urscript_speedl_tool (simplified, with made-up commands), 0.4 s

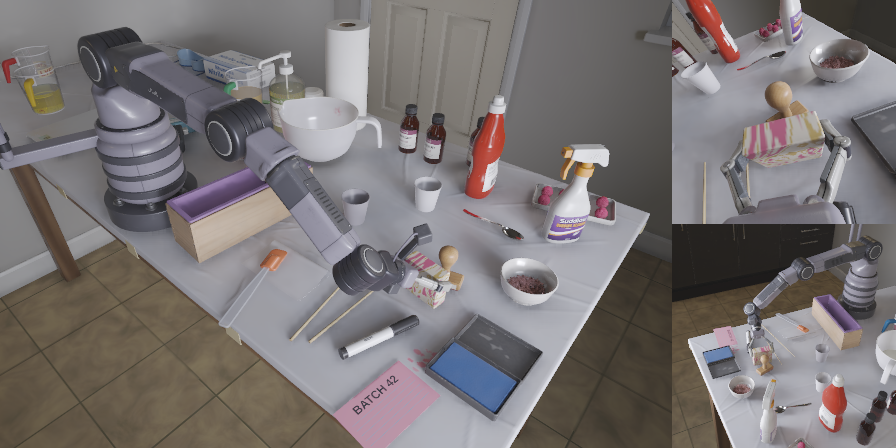R 162 581 617, 65 53 54, 64 0 -77, 78. Camera 633, 0 61 79, 100 0 0

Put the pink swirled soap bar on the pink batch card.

speedl(in_tool([0.041, 0.018, -0.065, -0.09, 0.00, 0.06]), a=5)
rq_move(67)
